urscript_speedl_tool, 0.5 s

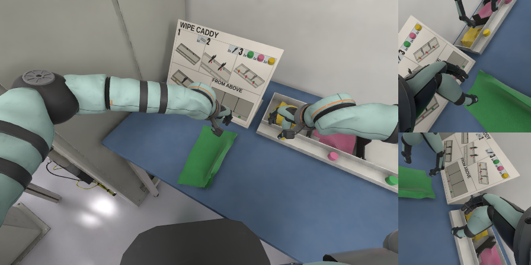R 249 446 327, 0 100 0, -17 0 99, 44, tips 13 11 105, 20 68 105, 5 68 105. L 77 483 361, 0 100 -1, -72 -1 -70, 44, tips 12 -11 105, 20 -67 106, 5 -68 105. Base. Camera 576, 1 82 57, 100 -1 0

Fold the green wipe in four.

speedl(in_tool([-0.035, -0.019, -0.006, -0.01, 0.00, 0.31]), a=5) # right
rq_move(117) # right
set_thumb([0.000, 0.000, 0.000]) # right
set_index([0.000, 0.000, 0.000]) # right
set_middle([0.000, 0.000, 0.000]) # right
speedl(in_tool([-0.030, -0.062, 0.009, 0.00, 0.00, -0.49]), a=5) # left
rq_move(115) # left
set_thumb([0.000, 0.000, 0.000]) # left
set_index([0.000, 0.000, 0.000]) # left
set_middle([0.000, 0.000, 0.000]) # left
set_base([0.000, 0.000, 0.000])
